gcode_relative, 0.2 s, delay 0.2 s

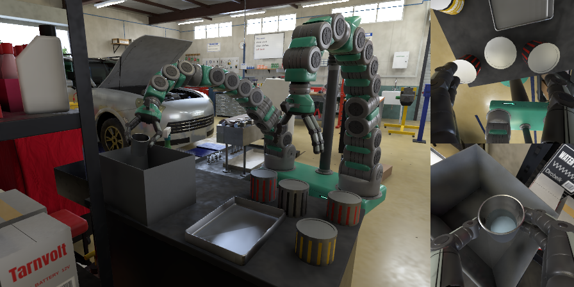R 869 -190 202, 55 44 -71, 77 -59 23, 49, tips 0 -34 145, 12 33 147, -12 32 146. L 559 214 221, 0 0 -100, 0 -100 0, 126, tips 0 75 145, 12 -74 147, -12 -74 147. Camera 1263 669 424, -63 -74 -24, -76 65 0

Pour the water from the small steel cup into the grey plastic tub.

T1 G91 G1 X3.3 Y0.2 Z5.6 A-7.7 B-1.6 C3.2 S33.9
